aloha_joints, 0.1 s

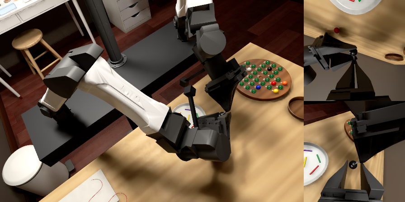R joints 28 46 87 12 43 95, 450 86 896, 0 83 -55, 77 35 53, 36. L joints 33 7 126 -3 113 44, 449 98 920, 81 -5 -59, -21 91 -36, 3. Camera 629 -208 1429, -55 26 -79, 60 78 -17
[0.569, 0.115, 2.204, -0.053, 1.978, 0.776, 0.04, 0.494, 0.803, 1.512, 0.202, 0.748, 1.657, 0.48]

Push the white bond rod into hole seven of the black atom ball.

[0.569, 0.115, 2.204, -0.053, 1.978, 0.776, 0.00, 0.494, 0.803, 1.519, 0.202, 0.751, 1.658, 0.48]
